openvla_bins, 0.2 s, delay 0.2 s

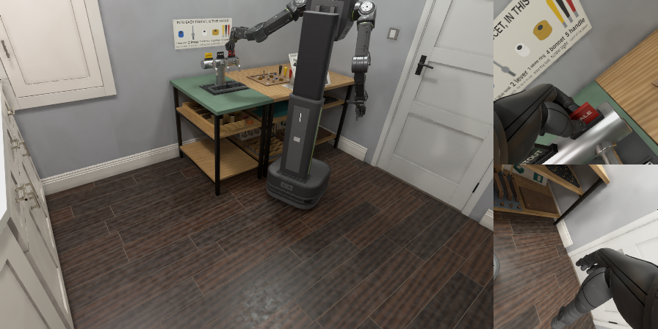R 795 -334 2043, 6 91 40, 44 -39 81, 81, tips 13 -10 103, 18 89 104, 3 90 105, -11 90 102, -24 88 86. L -123 -892 2292, 0 81 59, 59 48 -65, 1, tips 13 -33 105, 20 -46 106, 6 -46 105, -9 -36 47, -18 -35 43. Base. Camera 1515, 5 -84 -55

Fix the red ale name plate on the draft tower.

128 128 128 128 128 128 255 128 128 128 128 128 128 128 128 128 128 128 128 128 128 128 128 128 128 128 128 128 0 128 128 128 128 128 128 128 128 128 128 128 128 128 128 128 128 128 128
